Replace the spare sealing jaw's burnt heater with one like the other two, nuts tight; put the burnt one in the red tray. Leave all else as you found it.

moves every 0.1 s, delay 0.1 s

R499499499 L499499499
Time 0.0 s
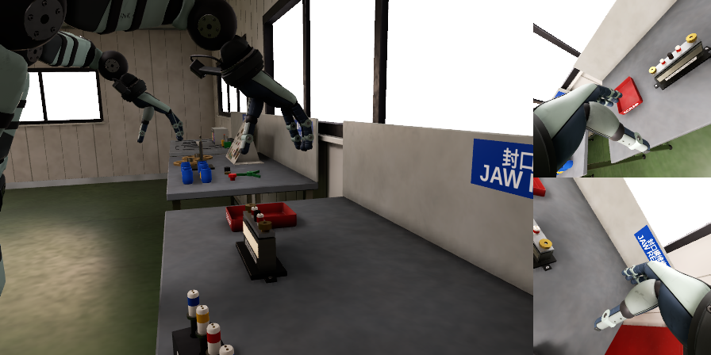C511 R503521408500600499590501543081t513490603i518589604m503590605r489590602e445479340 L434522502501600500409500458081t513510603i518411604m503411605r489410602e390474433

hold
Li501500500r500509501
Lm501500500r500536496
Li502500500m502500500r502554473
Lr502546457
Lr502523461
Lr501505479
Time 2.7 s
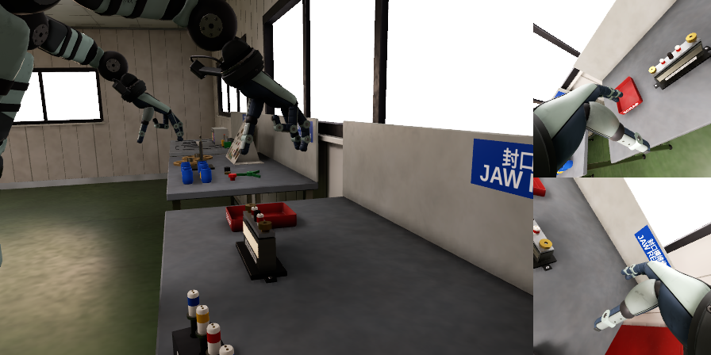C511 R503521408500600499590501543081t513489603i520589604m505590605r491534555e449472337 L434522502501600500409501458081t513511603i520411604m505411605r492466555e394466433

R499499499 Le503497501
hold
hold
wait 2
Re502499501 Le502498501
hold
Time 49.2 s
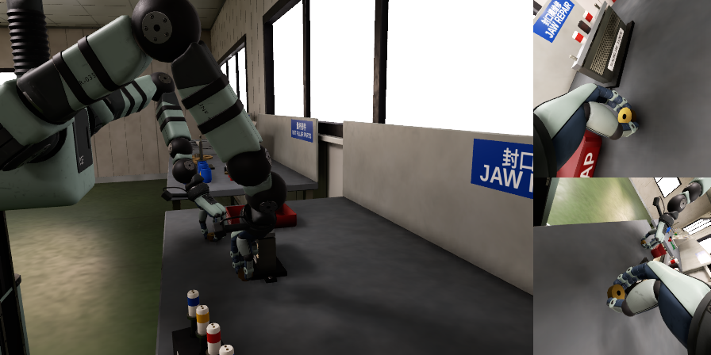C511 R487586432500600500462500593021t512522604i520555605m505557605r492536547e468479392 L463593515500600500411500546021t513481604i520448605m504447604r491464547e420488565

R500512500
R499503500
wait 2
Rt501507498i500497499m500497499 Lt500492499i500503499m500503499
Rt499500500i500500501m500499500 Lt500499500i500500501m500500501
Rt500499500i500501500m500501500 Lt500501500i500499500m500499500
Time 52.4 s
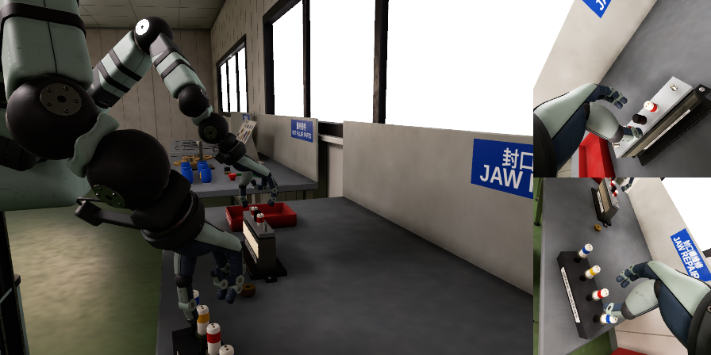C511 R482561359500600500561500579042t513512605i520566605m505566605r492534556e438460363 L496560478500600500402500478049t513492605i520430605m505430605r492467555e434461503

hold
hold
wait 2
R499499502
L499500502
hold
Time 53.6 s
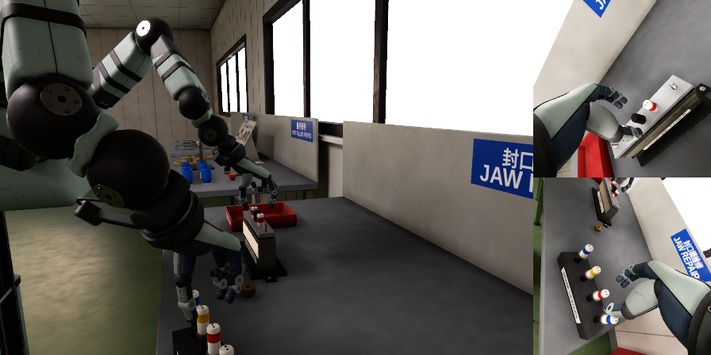C511 R482561359500600500561500579042t513512605i520566605m505566605r492534556e438460363 L496562479501600500402501478049t513492605i520430605m505430605r492467555e435462503

L498519501
L498517501
L499514501
L499508500
hold
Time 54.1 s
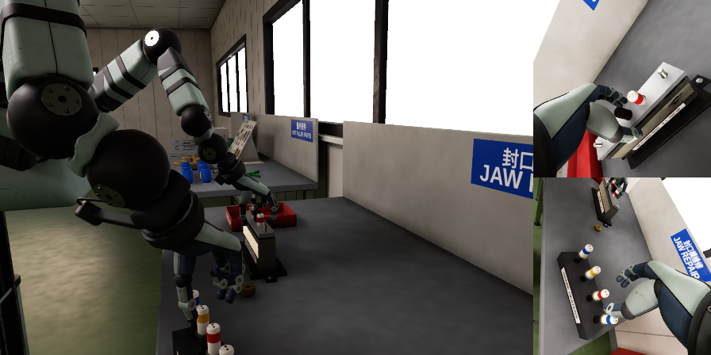C511 R482561359500600500561500579042t513512605i520566605m505566605r492534556e438460363 L496572479501600500402501478049t513492605i520430605m505430605r492467555e439468501

R499499501
L498500501r500500501
Lt500498500i500502500m500502500
Lt500495500i500505500m500505500
hold
Lt500495500i500505500m500505500
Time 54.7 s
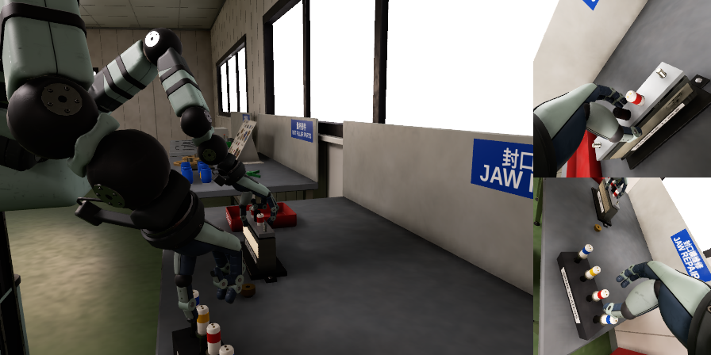C511 R482561359500600500561500579042t513512605i520566605m505566605r492534556e438460363 L496572479501600500402501478044t513489605i520433605m505433605r492466555e440469500

Lt500496500i500505500m500505500
Lt500496500i500505500m500505500
Lt500496500i500505500m500505500
Lt500501500i500505500m500505500
Lt500497500i500501500m500501500
Lt501489498i499504499m500503499r500500499
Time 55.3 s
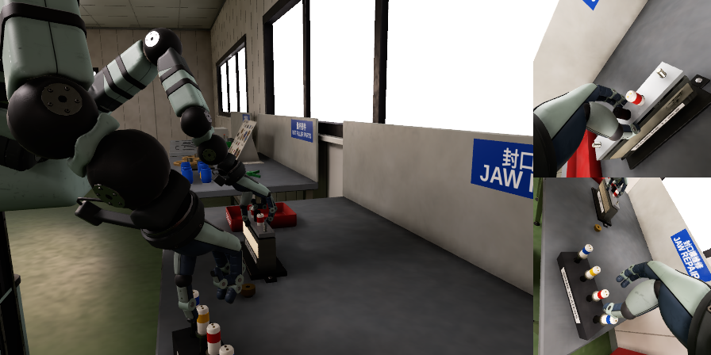C511 R482561360500600500561500579042t513512605i520566605m505566605r492534556e438460364 L496572479501600500402501478034t513486605i520439605m505439605r492466555e440469500

Lt501481496i499506498m500505497r500500498
Li499507498m500507497
L499499501t501487498i499507499m499507499r500500498
L499494501m499507499r500500498
L499488501r500500498
L499481501r500500498
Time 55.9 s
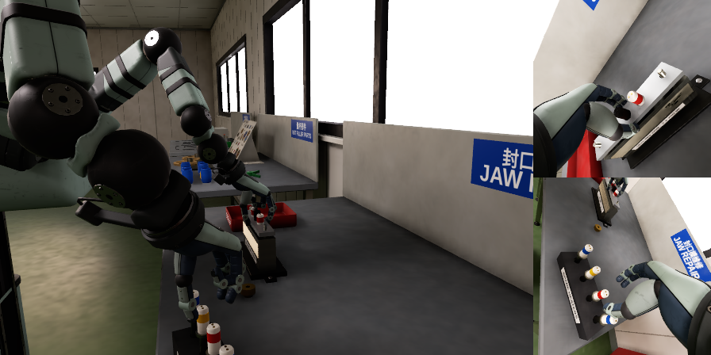C511 R482561360500600500561500579042t513512605i520566605m505566605r492534556e438460364 L496570479501600500402501478032t513484605i520440605m505440606r492466552e439468500

L498475501
L495472500t501485497r500500498
L489473499t501483496i500508498m500507497r500500498
L473482495t500481496i500509498m500508497
L458493491500500499500r500499498
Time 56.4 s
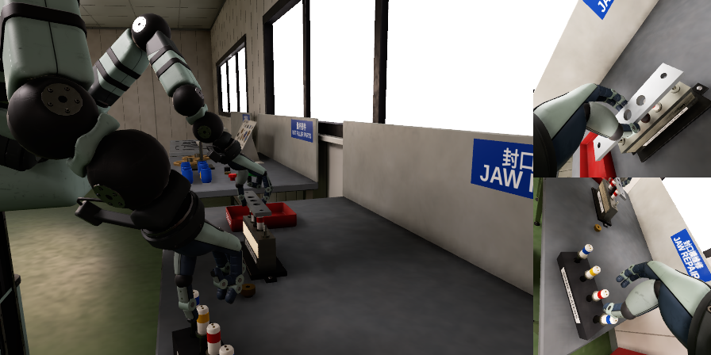C511 R482561360500600500561500579042t513512605i520566605m505566605r492534556e438460363 L492558478502600500402502478031t513484605i520440605m505440605r492466549e433460502

L452501489i499509498
L453509489500501500500
L465524491e512513487
L479539495r500499499e532533493
L490548498e542549500
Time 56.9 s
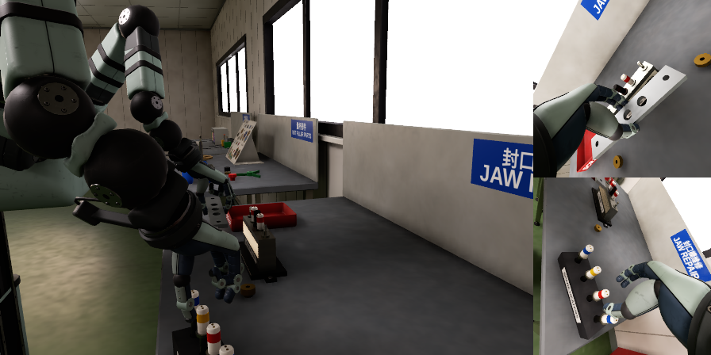C511 R482560359501600500561499579042t513512605i520566605m505566605r492534556e438460363 L470565473502600500402502479031t512484605i520440605m505440605r492465548e428457496

L497550500e542557505
L498547500500501500500e534556506
L497541500e525552506
L497531499e517542507
L498520500e511531509
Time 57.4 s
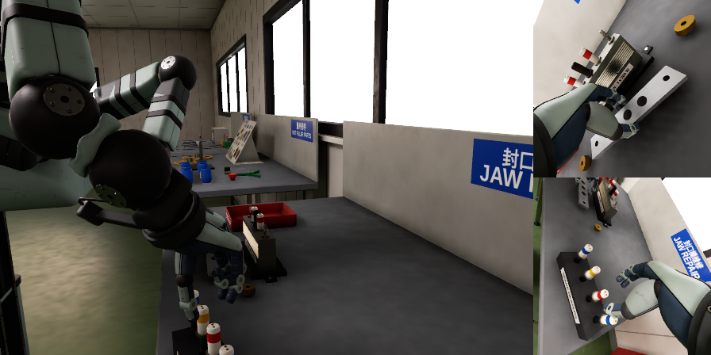C511 R482561360500600500561500579042t513512605i520566605m505566605r492534556e438460364 L469590472501600500402501479031t512484605i520440605m505440605r492464547e448485498

L499509501e505516506
R499499501 Le502507504
hold
hold
L499502501t501486497i499507499m500507498
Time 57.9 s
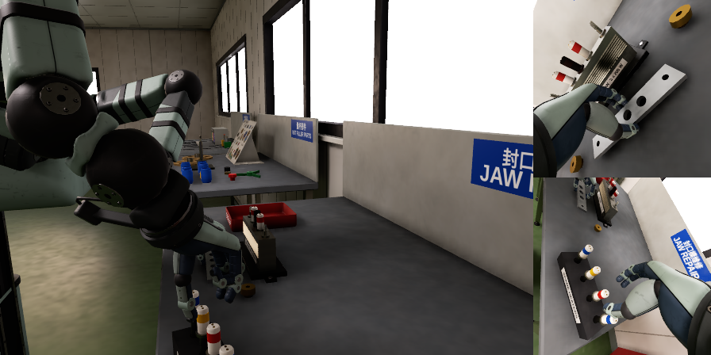C511 R482561359500600500561500579042t513512605i520566605m505566605r492534556e438460363 L469593472501600500402501479031t512484605i520440605m505440605r492464547e451493501

Lt500495499i500502499m500502499
Lt500501500i500499500m500499500
L499500501
L498491501t500501500i500499500m500499500
L498480501t500501500i500499500
L499466501t500503500i500497500m500497500
L499457501t500505500i500493500m500494500r500501504
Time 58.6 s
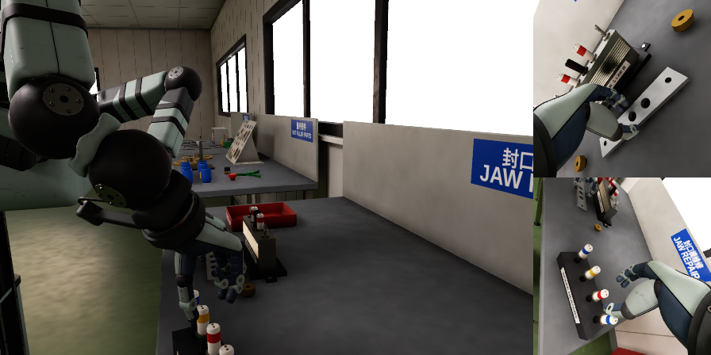C511 R482561360500600500561500579042t513512605i520566605m505566605r492534556e438460364 L469590472501600500402501479035t512486605i520439605m505438605r492464547e450489501

L499452502500500501500t500506500i500492500m500492500
L500452502t501504500r500501504e476456512
L507455504r500501505e475460513
L517460505
L530473508499499501500r500500504
